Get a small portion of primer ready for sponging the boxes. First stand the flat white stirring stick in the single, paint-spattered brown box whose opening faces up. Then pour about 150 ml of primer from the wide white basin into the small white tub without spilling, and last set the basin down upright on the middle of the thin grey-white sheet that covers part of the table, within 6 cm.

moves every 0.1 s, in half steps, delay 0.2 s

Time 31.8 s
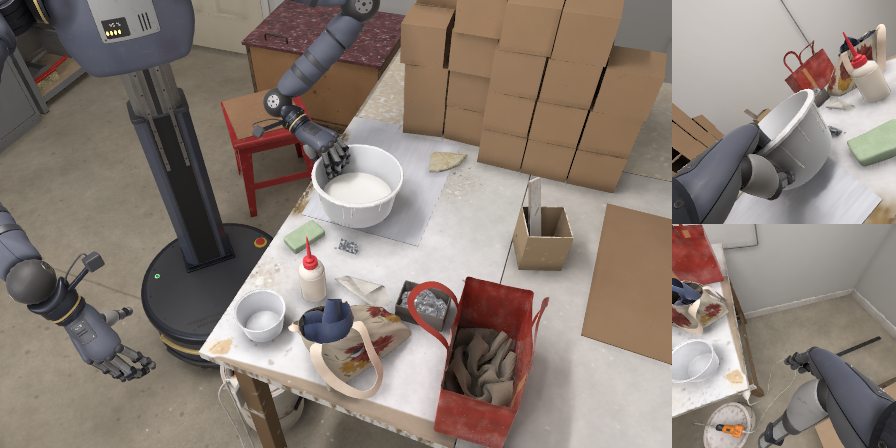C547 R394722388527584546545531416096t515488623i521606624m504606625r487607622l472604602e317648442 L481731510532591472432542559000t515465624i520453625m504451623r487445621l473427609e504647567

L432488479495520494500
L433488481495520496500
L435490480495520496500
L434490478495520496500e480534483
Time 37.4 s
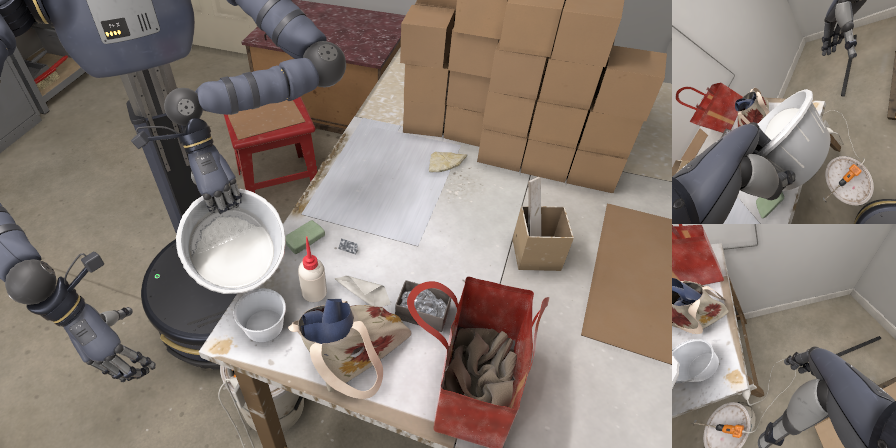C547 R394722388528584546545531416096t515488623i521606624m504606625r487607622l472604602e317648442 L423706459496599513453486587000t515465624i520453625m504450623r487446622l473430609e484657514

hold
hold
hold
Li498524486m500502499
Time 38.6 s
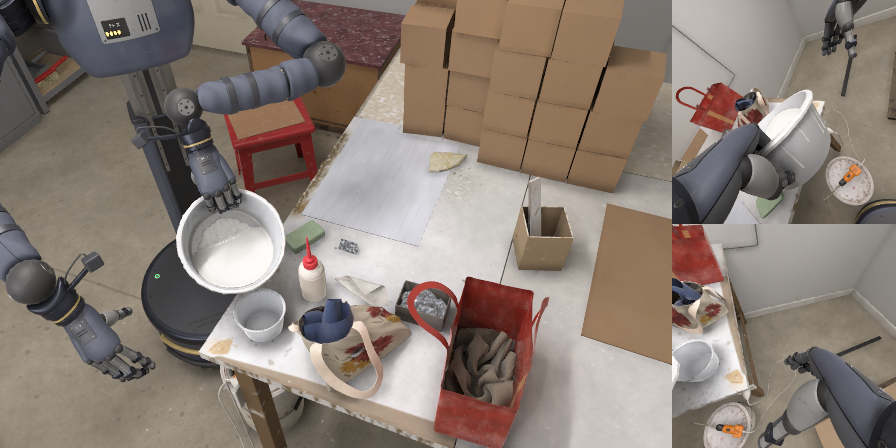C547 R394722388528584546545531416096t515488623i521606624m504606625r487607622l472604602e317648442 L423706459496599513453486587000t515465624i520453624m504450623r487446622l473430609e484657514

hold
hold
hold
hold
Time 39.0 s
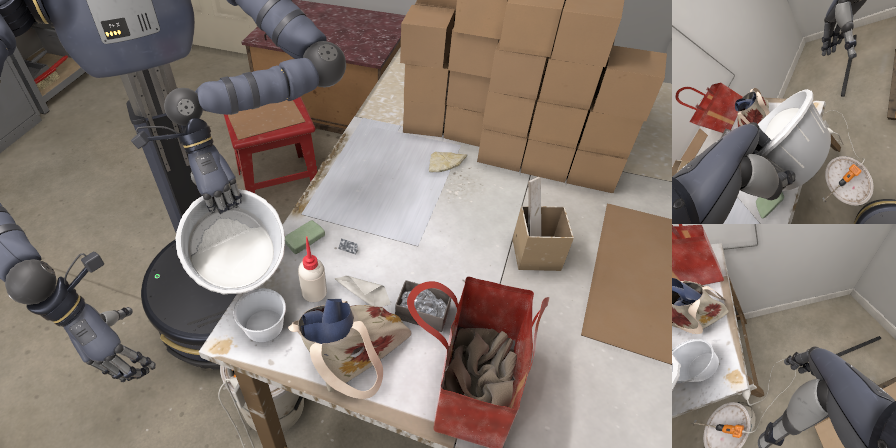C547 R394722388528584546545531416096t515488623i521606624m504606625r487607622l472604602e317648442 L422706459496599513453486587000t515465624i520453624m504450623r487446622l473429609e484657514

Lr501505498
hold
hold
hold
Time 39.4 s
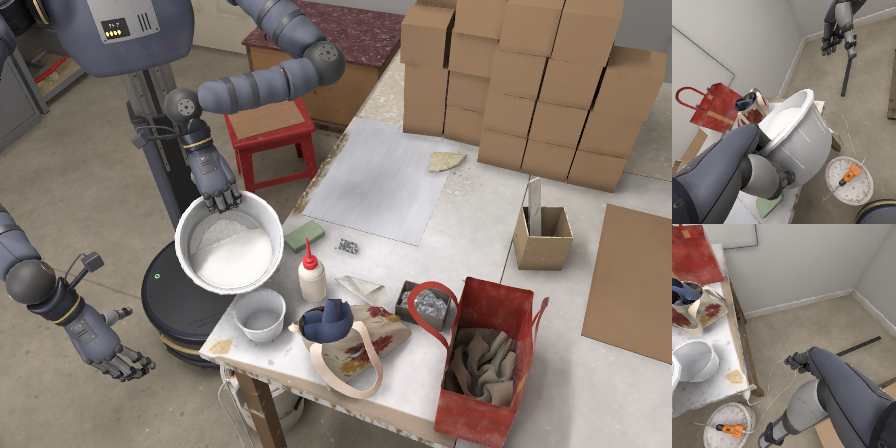C547 R394722388528584546545531416096t515488623i521606624m504606625r487607622l472604602e317648442 L422706459496599513453486587000t515465624i520453624m504450623r487446622l473429609e484657514

hold
hold
hold
hold
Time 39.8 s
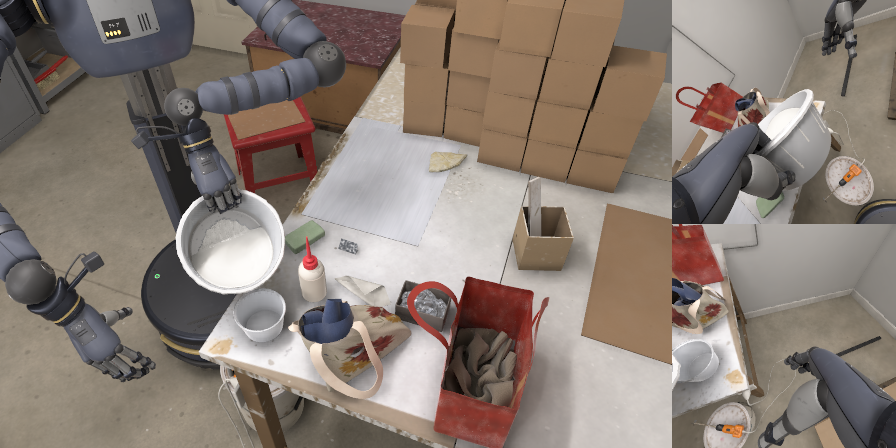C547 R394722388528584546545531416096t515488623i521606624m504606625r487607622l472604602e317648442 L423706459496599513453486587000t515465624i520453624m504450623r487446622l473429609e484657514

hold
hold
hold
hold
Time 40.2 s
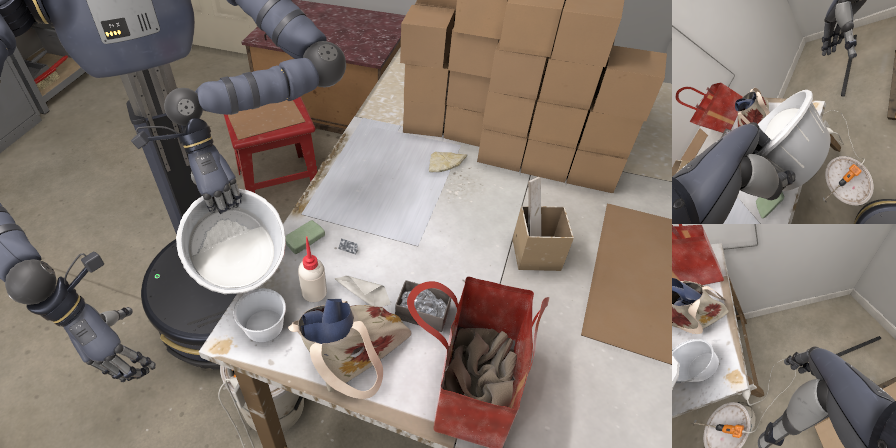C547 R394722388528584546545531416096t515488623i521606624m504606625r487607622l472604602e317648442 L423706459496599513453486587000t515465624i520453624m504450623r487447622l473430609e484657514

hold
hold
hold
hold
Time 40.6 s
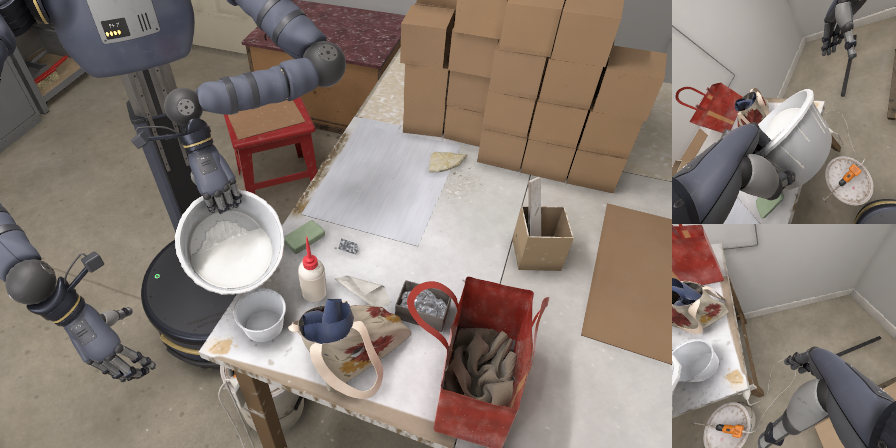C547 R394722388528584546545531416096t515488623i521606624m504606625r487607622l472604602e317648442 L422706459496599513453486587000t515465624i520453624m504450623r487446622l473430609e484657514

hold
Lt503463481m500502500r501505498
hold
hold
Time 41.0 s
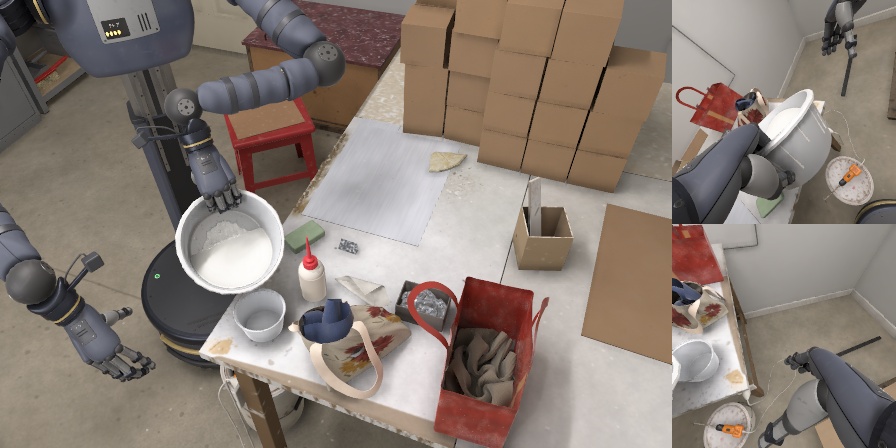C547 R394722388528584546545531416096t515488623i521606624m504606625r487607622l472604602e317648442 L422706459496599513453486587000t515465624i520453624m504450623r487446622l473429609e484657514

hold
hold
hold
hold
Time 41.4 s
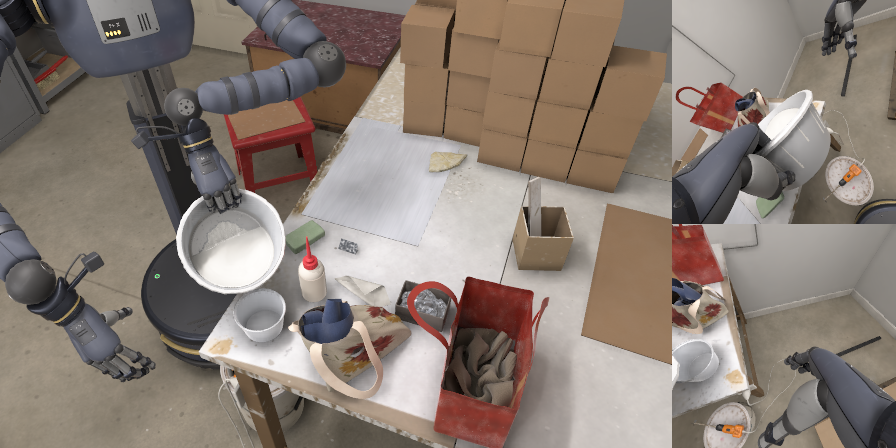C547 R394722388528584546545531416096t515488623i521606624m504606625r487607622l472604602e317648442 L423706459496599513453486587000t515465624i520453624m504450624r488447622l473430609e484657514

hold
hold
hold
hold
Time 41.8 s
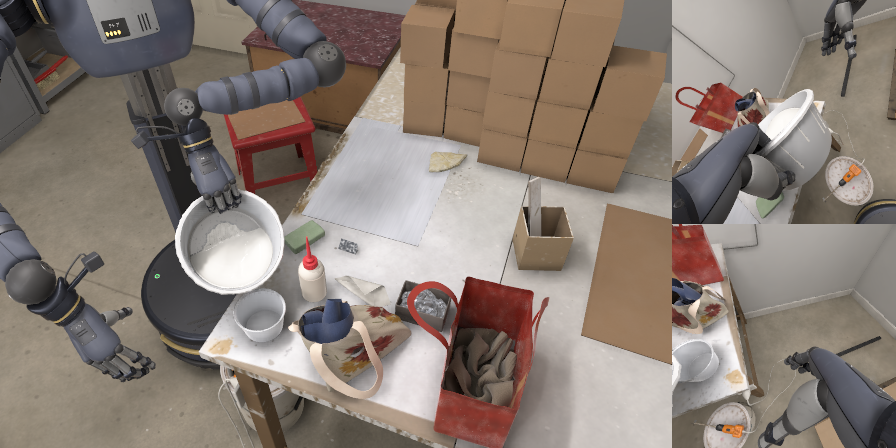C547 R394722388528584546545531416096t515488623i521606624m504606625r487607622l472604602e317648442 L423706459496599513453486587000t515465624i520453624m504450624r488447622l473430609e484657514

hold
hold
hold
hold
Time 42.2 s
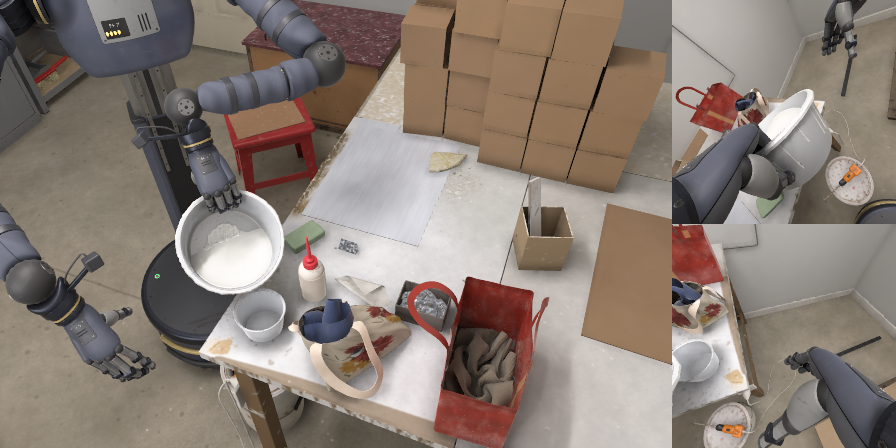C547 R394722388528584546545531416096t515488623i521606624m504606625r487607622l472604602e317648442 L423706459496599513453486587000t515465624i520453624m504450624r488446622l473430609e484657514

hold
hold
hold
hold
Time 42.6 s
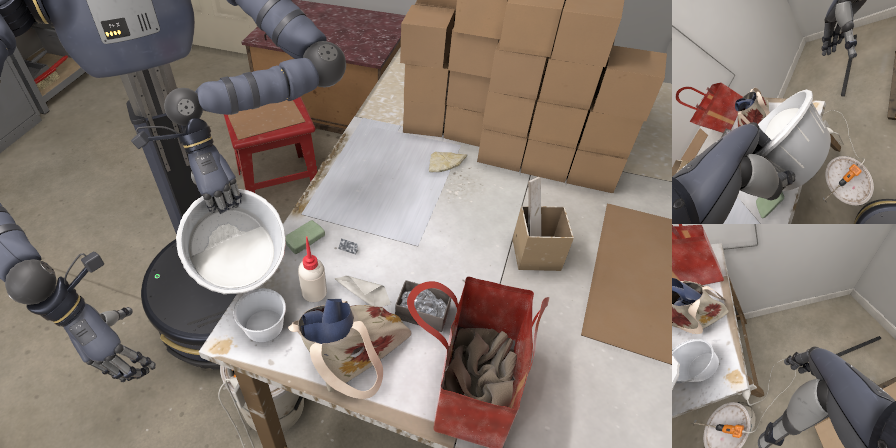C547 R394722388528584546545531416096t515488623i521606624m504606625r487607622l472604602e317648442 L423706459496599513453486587000t515465624i520453624m504450624r488447622l473430609e484657514

hold
Lt504463481m500502498l499501500
hold
hold
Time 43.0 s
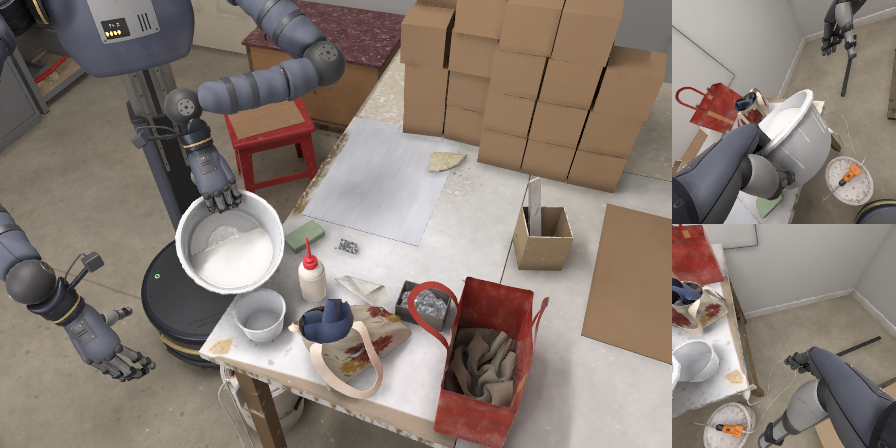C547 R394722388528584546545531416096t515488623i521606624m504606625r487607622l472604602e317648442 L423706459496599513453486587000t515465624i520453624m504450624r488447622l473430609e484657514

L500494500496500497500
L502492499499500498500
L503488496502500499500
L503486494503500501500
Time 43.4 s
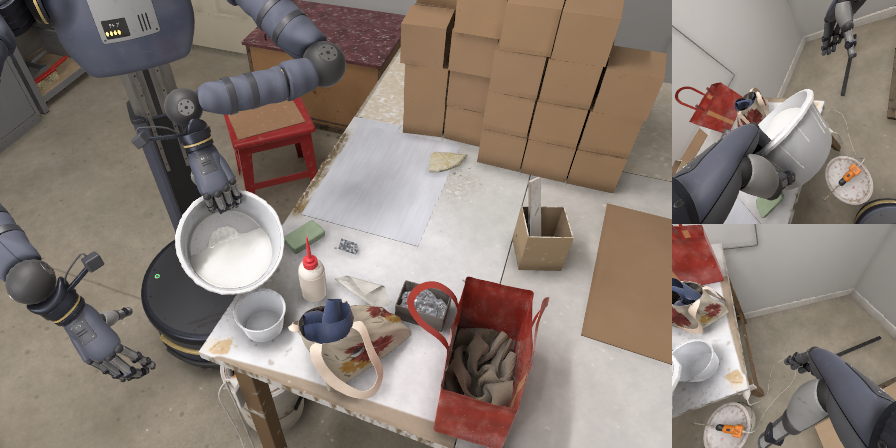C547 R394722388528584546545531416096t515488623i521606624m504606625r487607622l472604602e317648442 L422706459495599514453485587000t515465624i520453624m504450624r488447622l472430609e483657514

L503484494505502504500
L505484493506500503500
L505484493508500503500
L505484493508500503500
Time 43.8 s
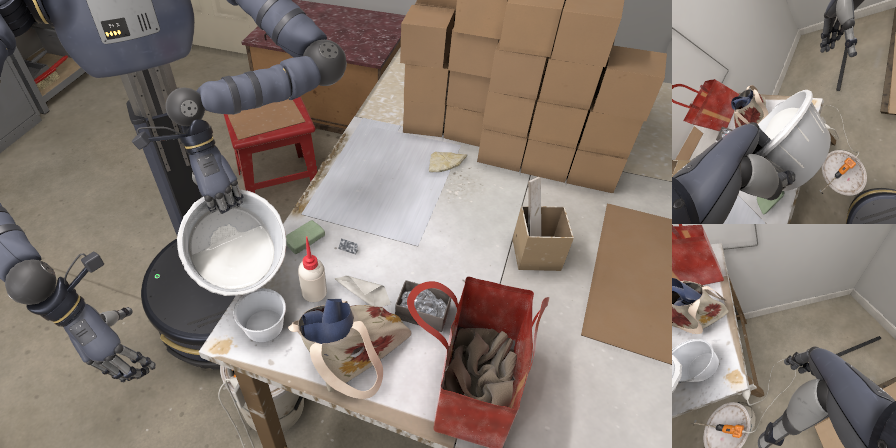C547 R394722388528584546545531416096t515488623i521606624m504606625r487607622l472604602e317648442 L423705458493598519454479586000t515465624i520453624m504450624r488447622l472430609e484656514

L503486494504500503500
L502486495503502501500
L503488496503500501500
L502488495501500502500
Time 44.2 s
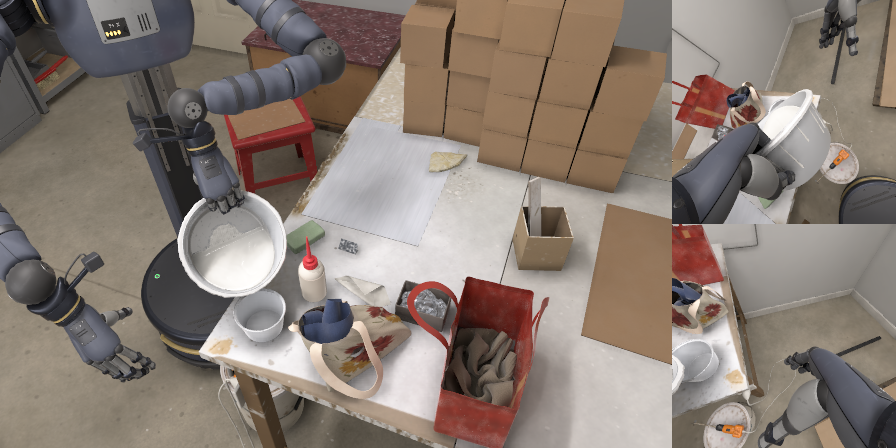C547 R394722388528584546545531416096t515488623i521606624m504606625r487607622l472604602e317648442 L424703456489596527455471584000t515465624i520453624m504450624r488447622l472430609e484654512

L503492496500500500500
L502490495500500500500i498525485l500502500
L500490496
L503490496499500498500
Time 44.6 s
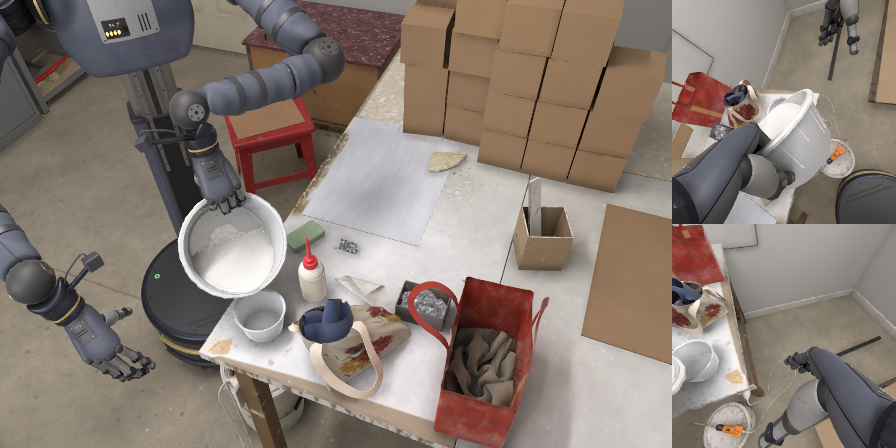C547 R394722388528584546545531416096t515488623i521606624m504606625r487607622l472604602e317648442 L425702455486594532456465583000t515465624i520453624m504450624r488446622l472430609e484653512

L503492496500500500500
L504490495500500500500
L502490495500500500500
L502490495500500500500
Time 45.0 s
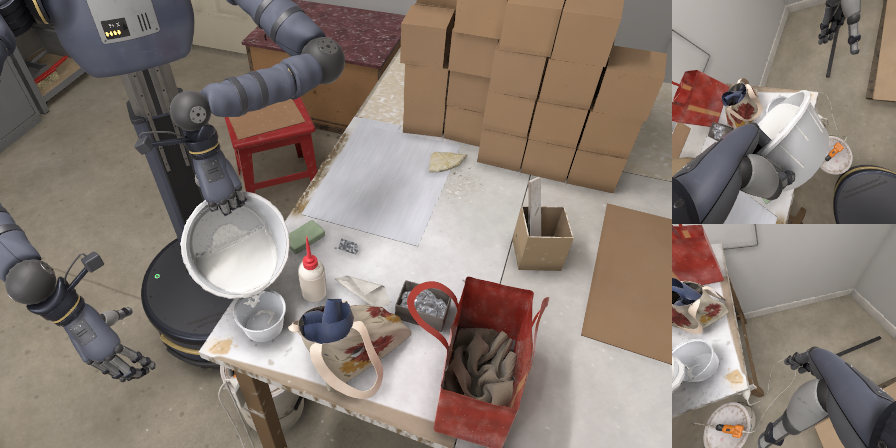C547 R394722388528584546545531416096t515488623i521606624m504606625r487607622l472604602e317648442 L425701454485593535456462582000t515464624i520452625m504450624r488447622l472432609e483653511

L503490496500500500500m501502499l500502500
L502490495500500500500
L503492496500500500500
L502490495500500500500
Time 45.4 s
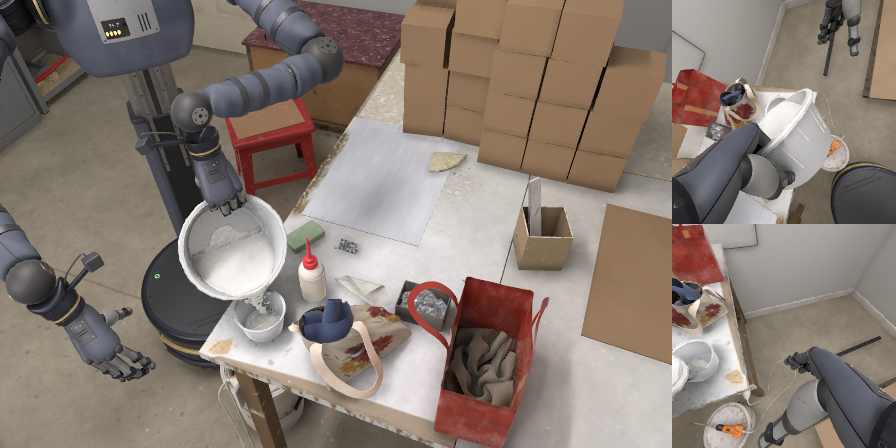C547 R394722388528584546545531416096t515488623i521606624m504606625r487607622l472604602e317648442 L426700453484591538458459581000t515464624i520452624m504450624r488447622l472432609e483652510

L503490496501500502500
L504490495500500500500
L502492495500500500500t503464482l500502500
L503492496
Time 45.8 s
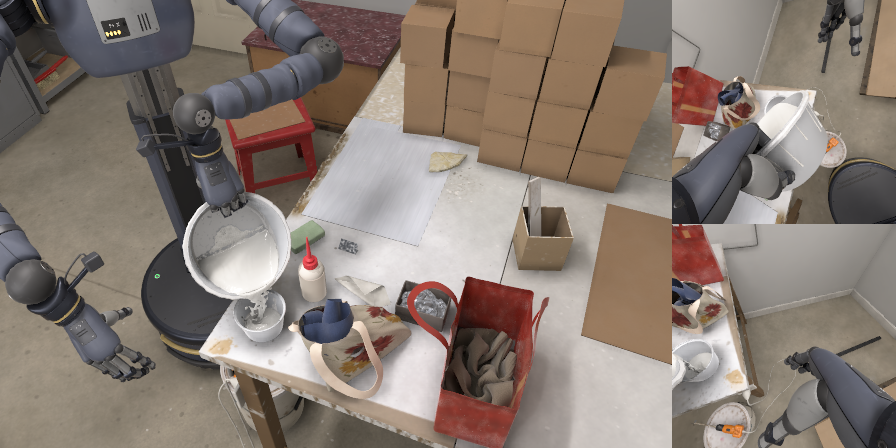C547 R394722388528584546545531416096t515488623i521606624m504606625r487607622l472604602e317648442 L426699452481589541458455579000t515464624i520452625m505450624r488447622l472433609e483652509

L499494498499500498500
L500494500
hold
L500494500497500499500
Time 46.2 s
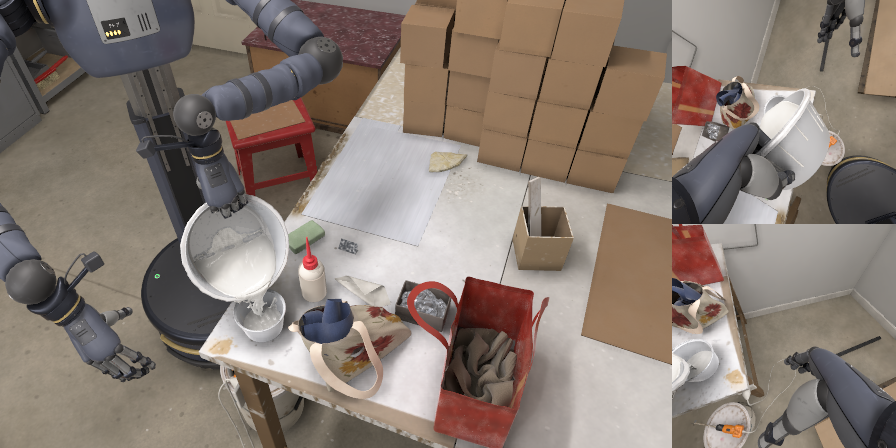C547 R394722388528584546545531416096t515488623i521606624m504606625r487607622l472604602e317648442 L427699452481588543459453578000t515464624i520452625m505450624r488447622l472434609e482651509

hold
hold
hold
hold
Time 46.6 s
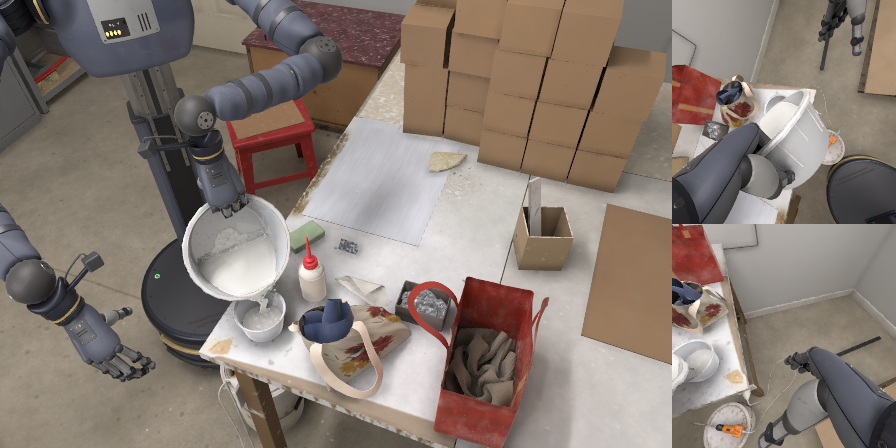C547 R394722388528584546545531416096t515488623i521606624m504606625r487607622l472604602e317648442 L427698452481588543459453578000t515464624i520452625m505450624r488446622l472434609e482651509

hold
hold
Lt504465482i497527484l500501500
hold
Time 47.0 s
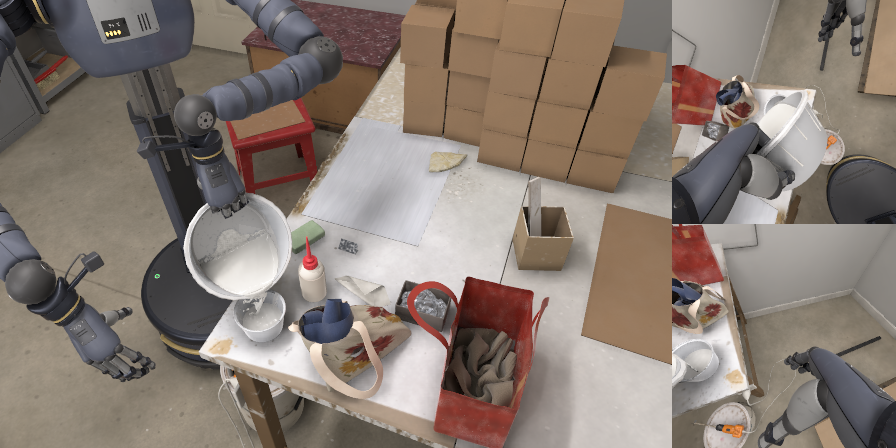C547 R394722388528584546545531416096t515488623i521606624m504606625r487607622l472604602e317648442 L427698452481588543459453578000t515464624i520452625m505450624r488448622l472434609e482651509

hold
L498496501495500498500
L498498505494500497500
L495500507490500494500e504496503
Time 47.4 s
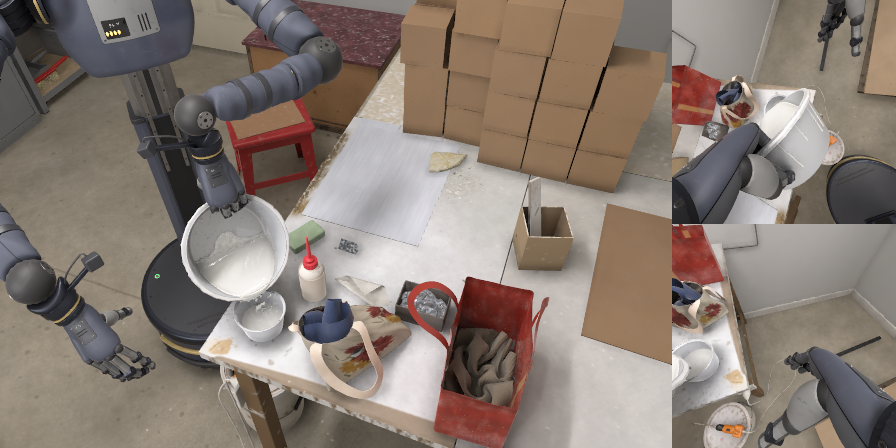C547 R394722388528584546545531416096t515488623i521606624m504606625r487607622l472604602e317648442 L427698452481588543459453578000t515464624i521452625m505450624r488447622l473435609e482651509

L495502512487500493500e505498506
L491504514485500492500e506502508
L490508519484500491500
L491510521481500490500
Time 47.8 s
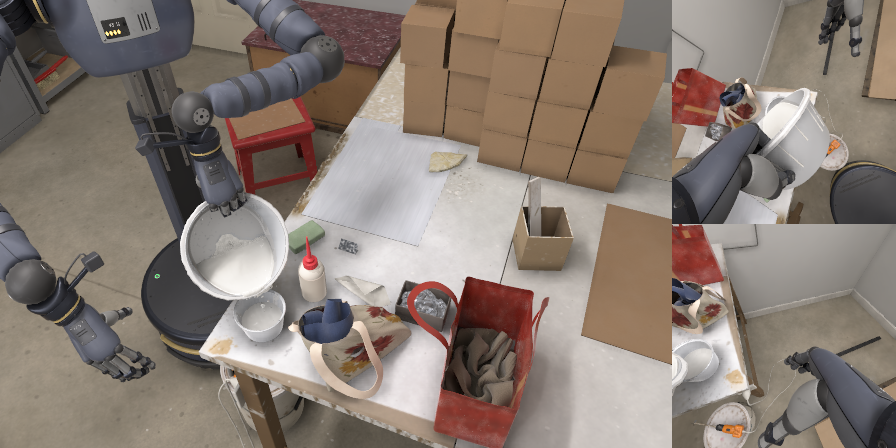C547 R394722388528584546545531416096t515488623i521606624m504606625r487607622l472604602e317648442 L426700453483591537458459581000t515464624i521452625m505450624r488446622l473434609e483651510

L490510523478502489500
L491516530477502487500
L489518535476502488500
L492524545475504486500
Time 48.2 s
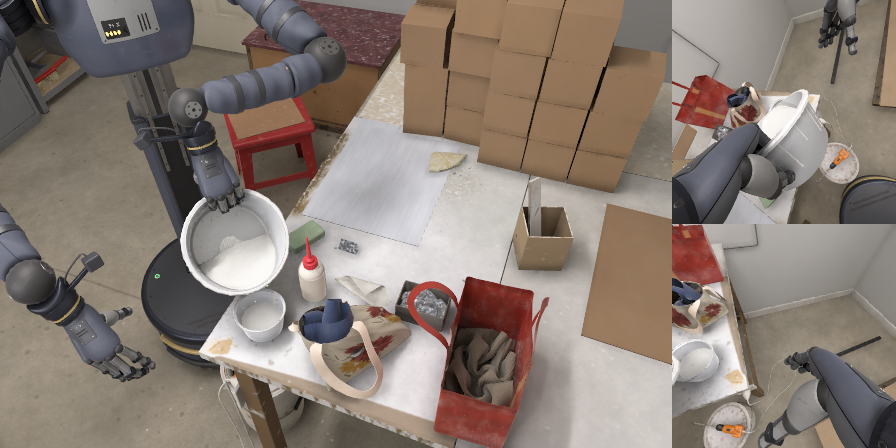C547 R394722388528584546545531416096t515488623i521606624m504606625r487607622l472604602e317648442 L424703457490596525455473585000t515464624i521452625m505450624r488447622l473435609e484653513

L491528552473506487500m500501500l500502500
L491532559473508487500
L492532563470508486500
L496534561470508486500e507524539
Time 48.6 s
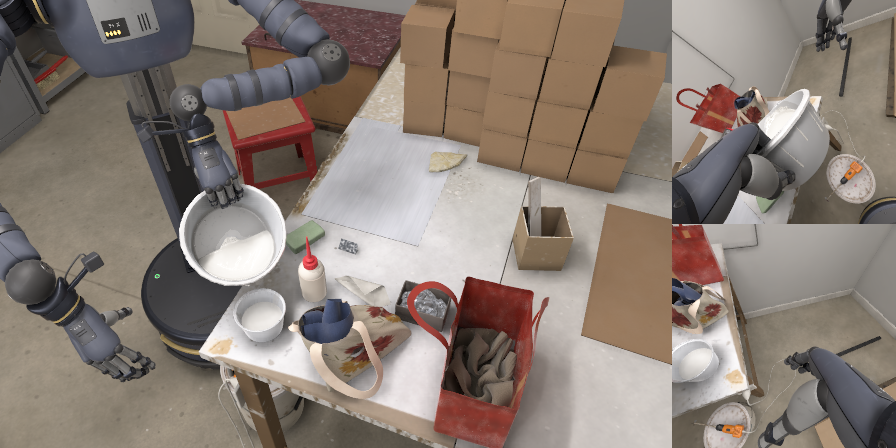C547 R394722388528584546545531416096t515488623i521606624m504606625r487607622l472604602e317648442 L423710467499600509457491590000t515464624i521452625m505450624r488447622l473435609e486658519

L504532559472508485500e508520541
L514528556473506487500e515516546
L530524552476504488500
L545518546479502491500
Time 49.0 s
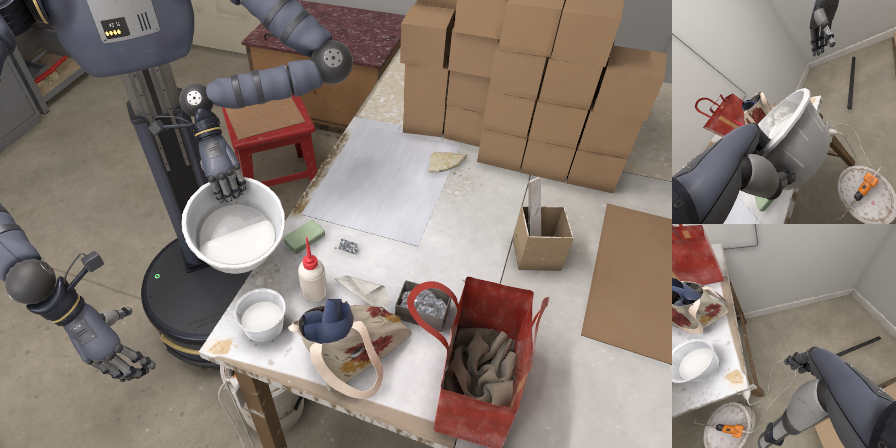C547 R394722388528584546545531416096t515488623i521606624m504606625r487607622l472604602e317648442 L423718479508599490463512592000t515465624i521453625m505450624r488448622l473436609e487664528

L562514544482498491500
L572512543483498493500e542468571
L579512542483496493500e541460569
L578510540483496493500
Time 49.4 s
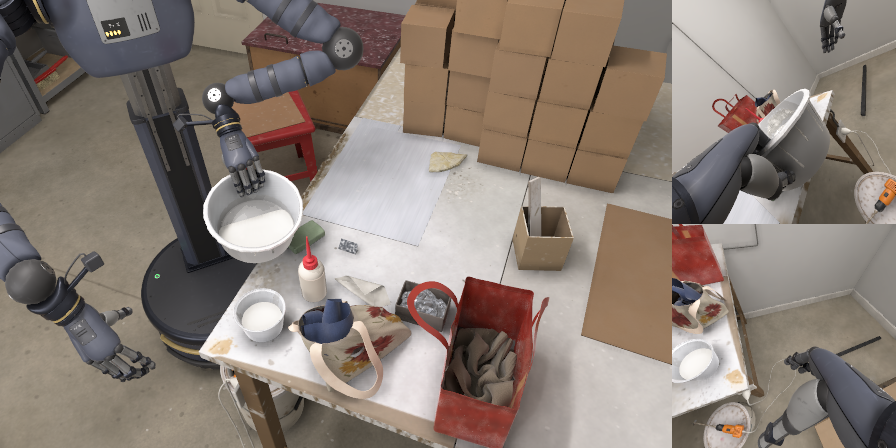C547 R394722388528584546545531416096t515488623i521606624m504606625r487607622l472604602e317648442 L432722488512597480465523591000t515465624i521453624m505450624r488447622l473436609e493663541

L574510542485494492500
L570508542487492493500
L565506547488488495500
L556506547490484494500e511480542
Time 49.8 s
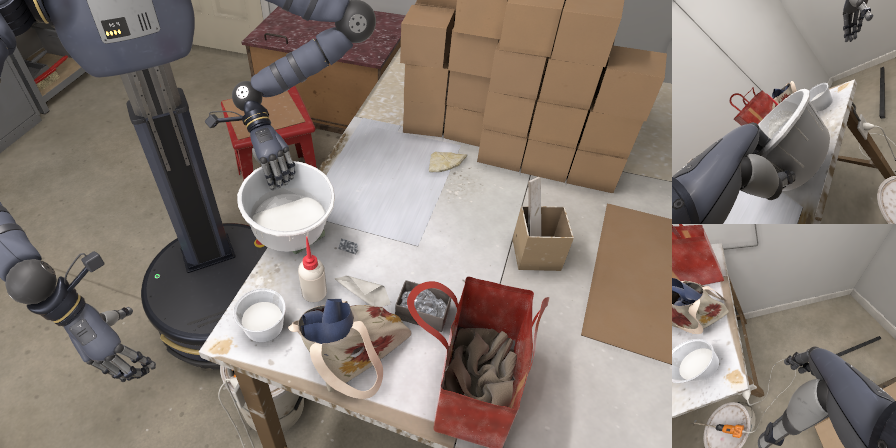C547 R394722388528584546545531416096t515488623i521606624m504606625r487607622l472604602e317648442 L449726497516594471463533587000t515465624i521453624m505450624r488447622l473436609e501654556

L551506550492482493500e505486531
L547504550492478493500e503492528
L543504552493474495500
L540506551493474495500
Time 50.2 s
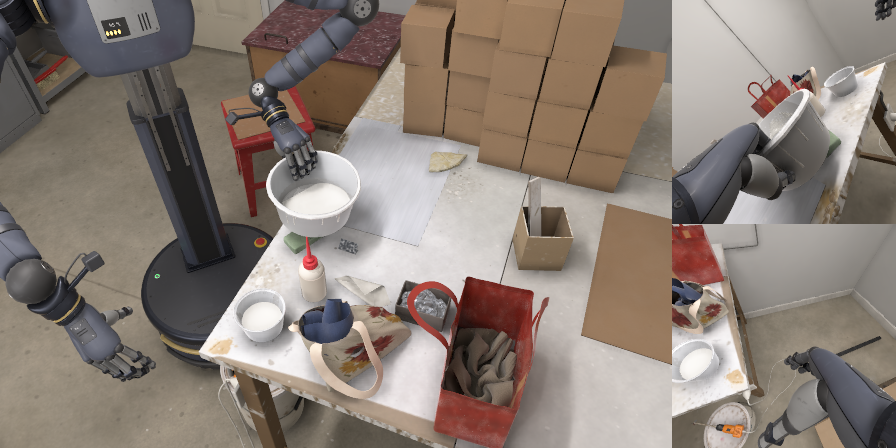C547 R394722388528584546545531416096t515488623i521606624m504606625r487607622l472604602e317648442 L463728508523592469453538580000t515465624i521453624m505450624r488447622l473436609e503649566

L544504549495476494500
L544504549495476496500
L544504549495474496500
L546504548495474494500
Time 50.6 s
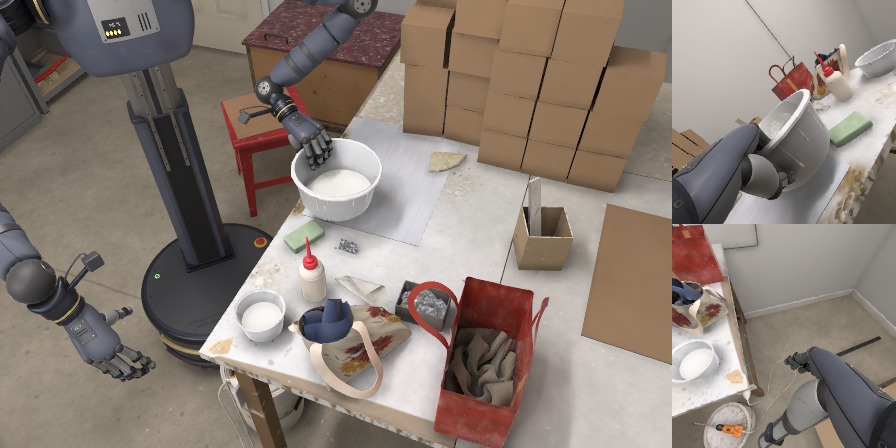C547 R394722388528584546545531416096t515488623i521606624m504606625r487607622l472604602e317648442 L473730519530591472440541569000t515465624i521453624m505450624r488447622l473436609e503648571

L546504548495476494500e502492512
L546506548495476494500e503492510
L547506546495476494500e503492510
L546508544496478493500
